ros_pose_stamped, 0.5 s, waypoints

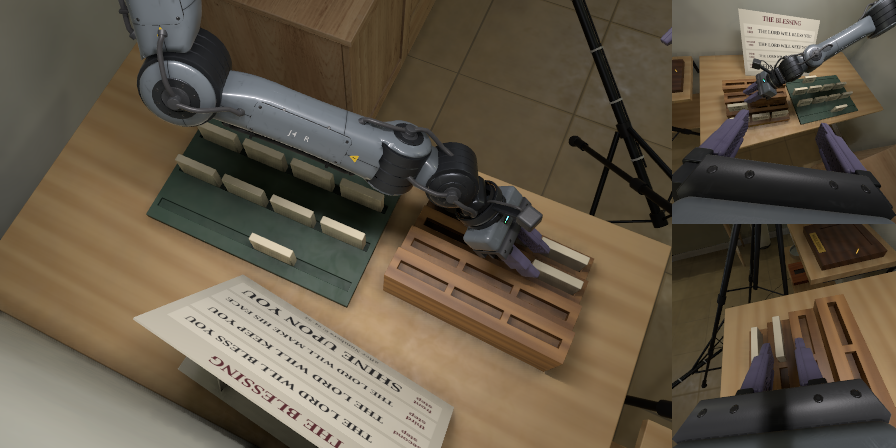R 557 -100 134, 70 24 -67, 34 -94 2, 32. L 438 115 407, -5 -78 -63, -100 2 5, 94. Base. Camera 587 -453 998, -30 19 -94, 66 75 -6
right_pose: {position: {x: 0.5571, y: -0.0995, z: 0.1345}, orientation: {x: -0.900, y: -0.164, z: -0.400, w: 0.060}}
right_gripper: {position: 0.0317}
left_pose: {position: {x: 0.4379, y: 0.1149, z: 0.4071}, orientation: {x: 0.639, y: -0.636, z: 0.285, w: 0.325}}
left_gripper: {position: 0.0940}
base: {forward: 0.0000, left: 0.0000, turn_left: 0.000}

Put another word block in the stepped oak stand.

right_pose: {position: {x: 0.4002, y: -0.2011, z: 0.1413}, orientation: {x: -0.891, y: -0.176, z: -0.410, w: 0.076}}
left_pose: {position: {x: 0.4381, y: 0.1147, z: 0.4071}, orientation: {x: 0.639, y: -0.636, z: 0.285, w: 0.325}}
base: {forward: 0.0001, left: -0.0001, turn_left: 0.000}
